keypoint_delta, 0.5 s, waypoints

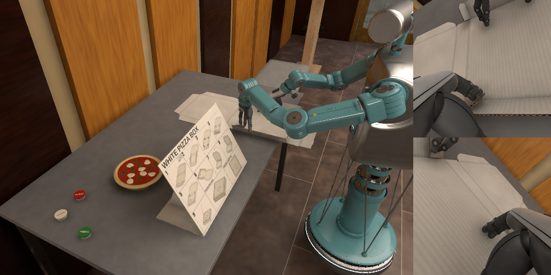R 326 870 1424, -3 100 1, -97 -3 25, 96, tips 16 -11 122, 22 106 124, 4 107 125. L 175 826 1212, 6 93 -36, 16 -37 -92, 96, tips 15 12 123, 22 -105 125, 4 -107 125. Base. Camera 885, -1 59 81, 100 2 0

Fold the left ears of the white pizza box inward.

R498510501507498499506504498t501503501i500500500m501501501 L496504493497499498503501498t500500500i499498499m500501501 B500500500
